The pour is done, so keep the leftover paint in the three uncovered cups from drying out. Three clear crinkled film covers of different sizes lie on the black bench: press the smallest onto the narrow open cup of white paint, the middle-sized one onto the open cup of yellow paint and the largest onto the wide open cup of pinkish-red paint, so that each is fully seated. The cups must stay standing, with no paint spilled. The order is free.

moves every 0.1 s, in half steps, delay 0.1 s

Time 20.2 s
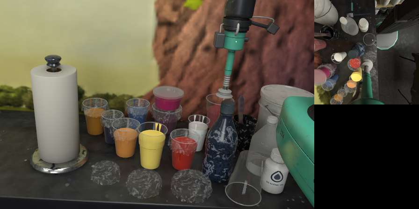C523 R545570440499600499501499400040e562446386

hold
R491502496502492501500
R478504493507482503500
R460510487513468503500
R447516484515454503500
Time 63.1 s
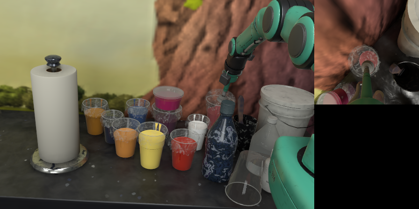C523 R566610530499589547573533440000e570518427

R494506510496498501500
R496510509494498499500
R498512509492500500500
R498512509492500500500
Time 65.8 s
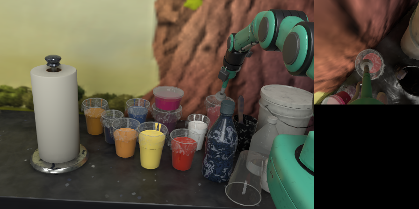C523 R565609536498588547573533440040e570523428

R497508515
R497518507
R498522511
R497526515
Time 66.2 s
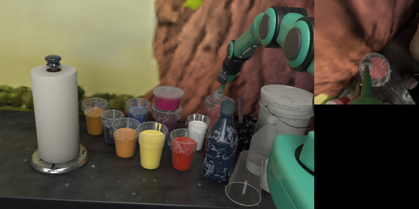C523 R565610541497582557573541445040e570523428

R499528513
R499526504
R499520496
R498516492
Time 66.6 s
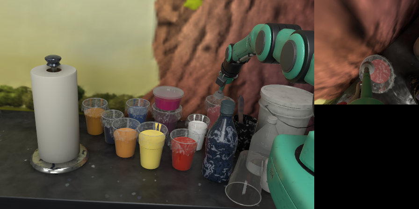C523 R565613544497582557573541445040e570532429

hold
hold
R498516492
R498520490
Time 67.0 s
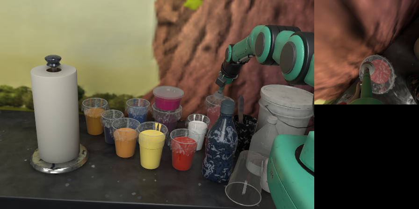C523 R565613544497582557573541445040e570533429

R497524488
R499528486
R499532486
R498534484
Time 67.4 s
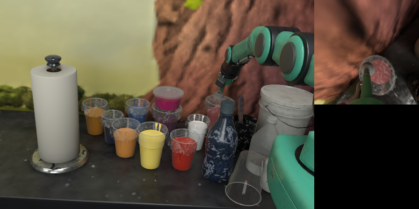C523 R565614544497581558573541446040e570533429

R498538484
R500544482
R499548480
R499552480
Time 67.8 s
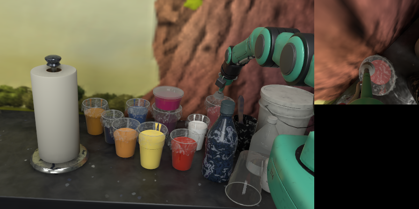C523 R565614545497581558573542446040e570534429

R498500500500500500500
hold
hold
hold
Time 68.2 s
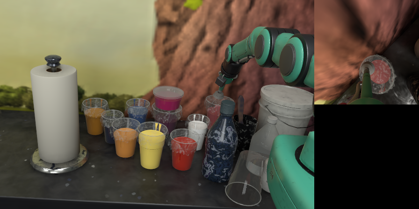C523 R565614545497582558573541445040e570534429

hold
hold
R499502494
R498488484
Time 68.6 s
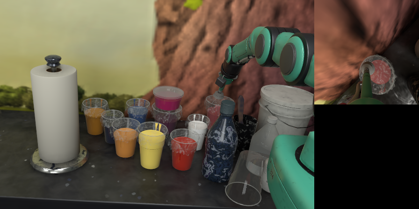C523 R565613545497581558573542446040e570534429

R499470471500502498500
R498456467498502499500
R498444466496500499500
R500426455494500499500
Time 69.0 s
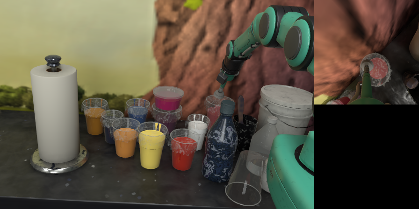C523 R565607540498582558573541445040e570522428

R502420438489500498500
R502428430487500499500
R503444434490500500500
R502462448492500500500
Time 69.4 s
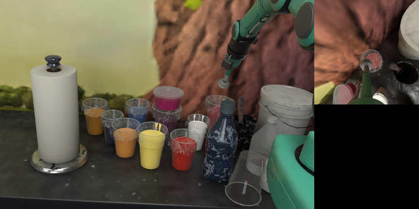C523 R565592527498585552573537443040e570502421

R501472463
R499486478
hold
hold
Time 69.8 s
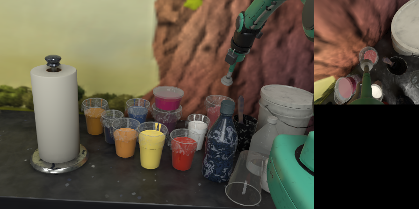C523 R566588521498586550573535442040e570493416

hold
hold
hold
R499496496
R498496492
